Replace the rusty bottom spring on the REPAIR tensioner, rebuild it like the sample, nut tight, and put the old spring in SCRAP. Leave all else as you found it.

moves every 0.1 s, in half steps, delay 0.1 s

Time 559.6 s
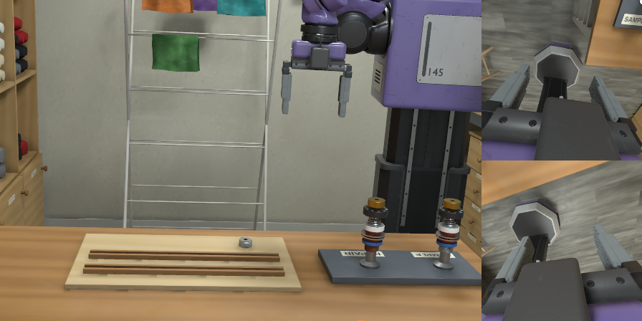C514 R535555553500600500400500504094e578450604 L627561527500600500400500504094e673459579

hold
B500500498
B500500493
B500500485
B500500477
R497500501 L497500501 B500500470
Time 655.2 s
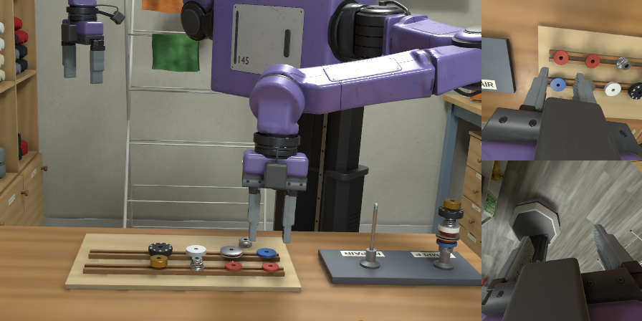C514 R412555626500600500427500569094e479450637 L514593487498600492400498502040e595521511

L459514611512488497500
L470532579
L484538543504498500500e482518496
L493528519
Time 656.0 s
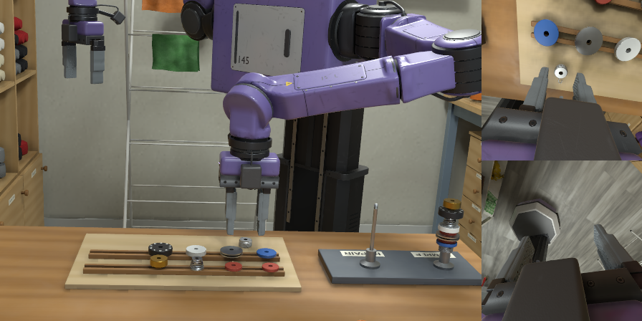C514 R413555626500600500427500569094e479450637 L505599510500600500400500494040e587524508

L501520498
L502536496
L504534497
L501516498
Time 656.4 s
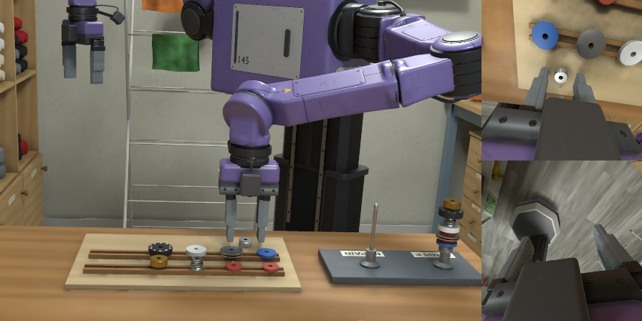C514 R413555626500600500427500569094e479450637 L505602509500600500400500494040e586524508

hold
hold
hold
L500500500500500500460
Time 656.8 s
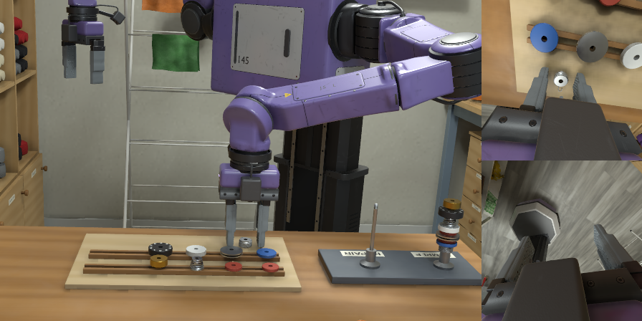C514 R413555626500600500427500569094e479450637 L505604509500600500400500494040e586525508

hold
hold
hold
L502496501
L502474501
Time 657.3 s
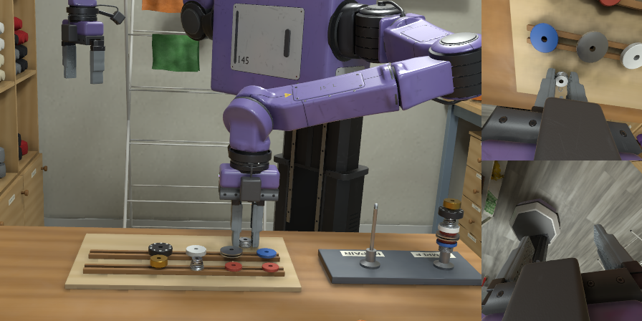C514 R413555626500600500427500569094e479450637 L505604509500600500400500494021e586525508

L505448498
L527424490
L553418481
L580424471
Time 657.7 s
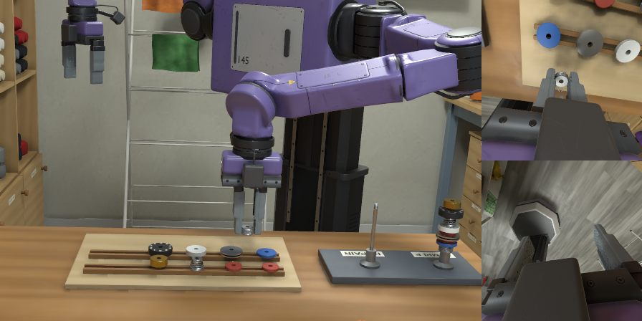C514 R412555626500600500427500569094e479450637 L507596509500600500400500494021e589522509

L597434464
L605442461
L606444459
L605446461
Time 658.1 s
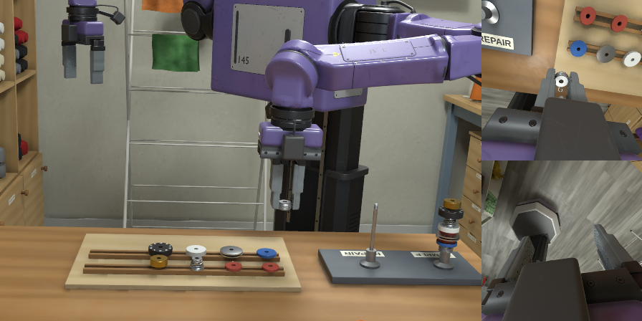C514 R413555626500600500427500569094e479450637 L523583503499600500400499494021e605518516

L605444461
L605446461
L602450462
L585466469
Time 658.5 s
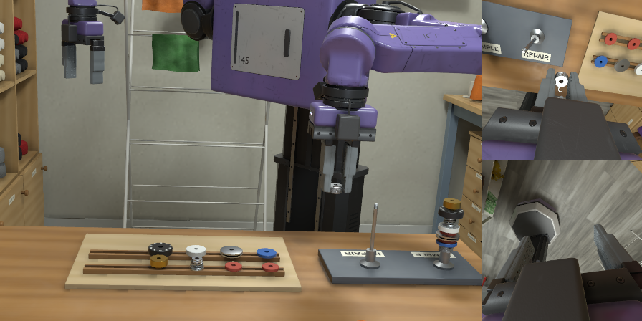C514 R413555626500600500427500569094e479450637 L541573496499600500400499494021e620518527

L564482477e531500532
L535494486
hold
hold
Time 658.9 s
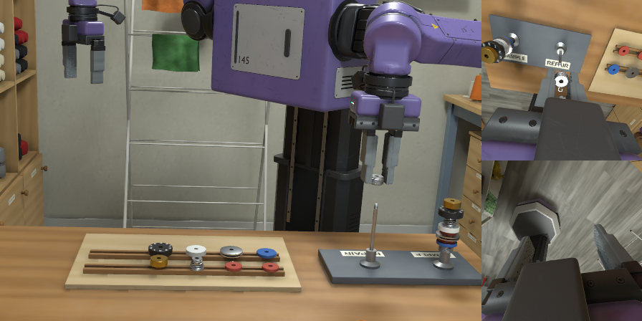C514 R413555626500600500427500569094e479450637 L554569491500600500400500494021e626519534

hold
hold
L500524500
L500546500
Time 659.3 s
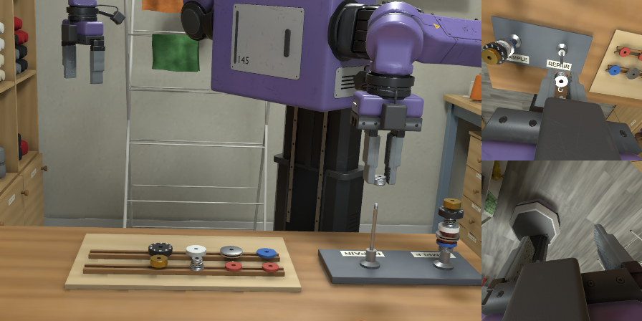C514 R413555626500600500427500569094e479450637 L554569491500600500400500494021e626519534

L499552502
L500536500
L500526500
L502522501
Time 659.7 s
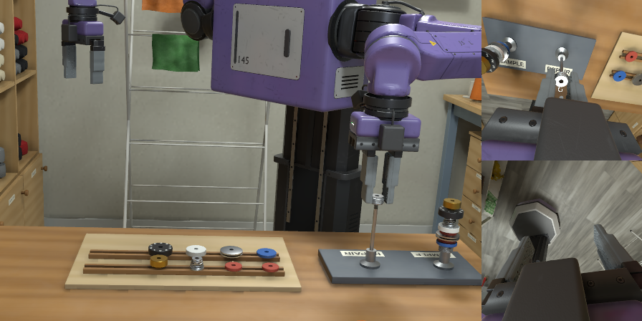C514 R413555626500600500427500569094e479450637 L554577491500600500400500494021e626519534

L502516501
hold
hold
L500500500
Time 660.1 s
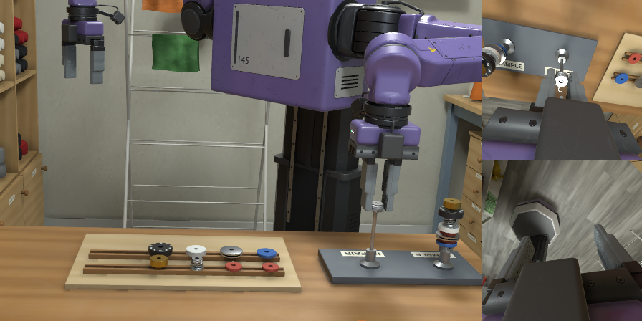C514 R413555626500600500427500569094e479450637 L554579491500600500400500494021e627519534

hold
L500504500
L500528500
L500556500
L499576502
L500576500
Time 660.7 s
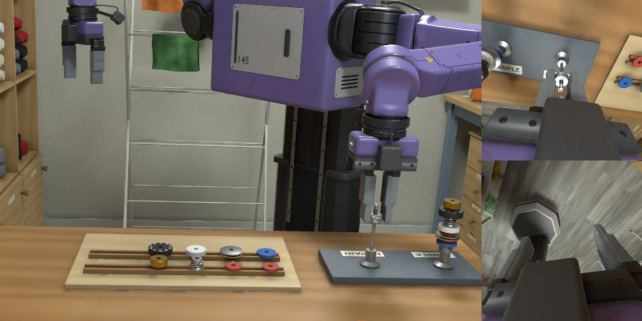C514 R413555626500600500427500569094e479450637 L554586491500600500400500494021e626519533

L500558500
L500534500
L499514502
hold
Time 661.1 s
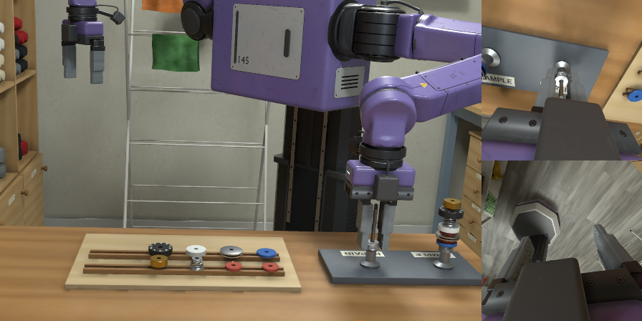C514 R413555626500600500427500569094e479450637 L554595491500600500400500494021e625520532

L500500500
hold
hold
L500500500500500500527
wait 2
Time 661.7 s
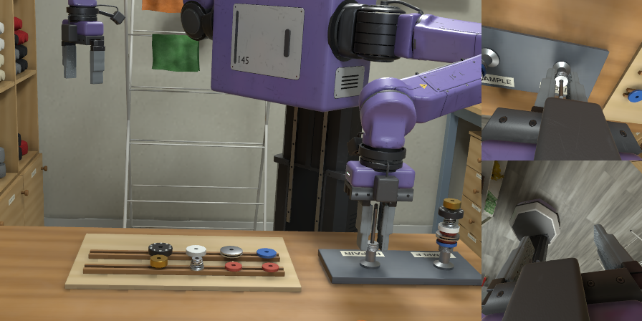C514 R413555626500600500427500569094e479450637 L554596491500600500400500494021e625520532

hold
L500498500
hold
L500484500
L500466500
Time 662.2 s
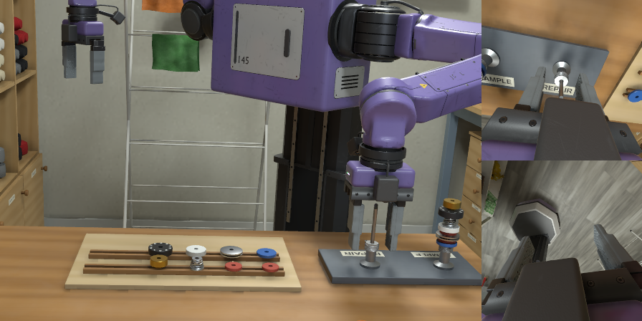C514 R413555626500600500427500569094e479450637 L554595491500600500400500494048e625520532

L500442500
L499428502
L499418502
L500414500
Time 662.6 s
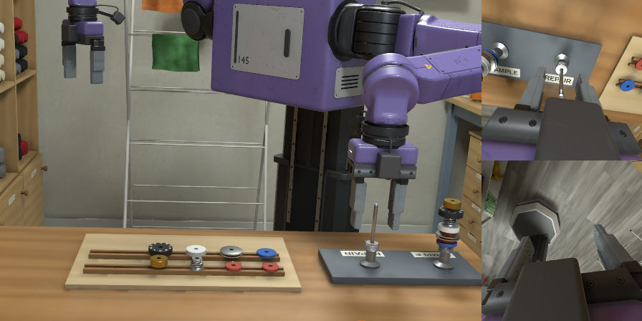C514 R413555626500600500427500569094e479450637 L554585491500600500400500494048e626520533

L484430501
L453460506
L418498510
L397532511
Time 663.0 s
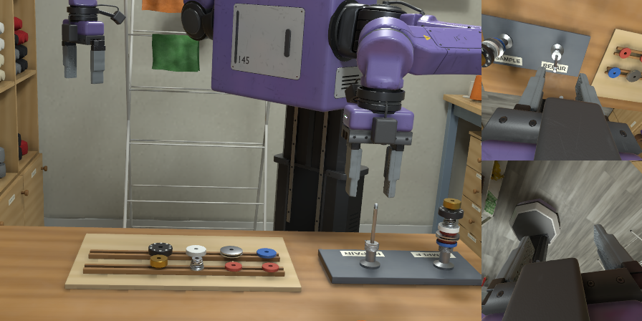C514 R413555626500600500427500569094e479450637 L550574492500600500400500494048e625519532

L388556513
L387566515
Re502500501 L389568516e406510438
L389568516
